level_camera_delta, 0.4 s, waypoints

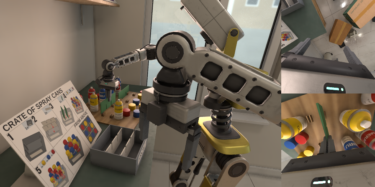R -169 475 1034, 0 100 0, -94 0 33, 3. L 64 258 327, 0 100 0, 68 0 -73, 110. Base. Camera 566, 2 38 92, 100 -6 0

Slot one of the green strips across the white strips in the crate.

R503410485499522500497 L500500500 B500500500
